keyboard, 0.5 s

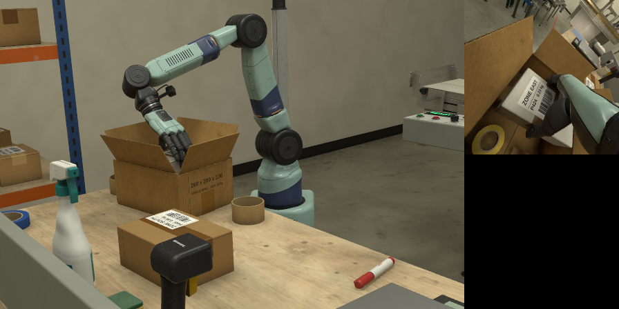R -176 415 1595, 1 100 0, 76 0 -65, 96, tips 15 -6 124, 21 108 121, 4 106 126, -13 106 122, -29 105 101. Camera 540, -1 25 97, 100 4 0

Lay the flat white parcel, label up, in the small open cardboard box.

> d1 f59 x13
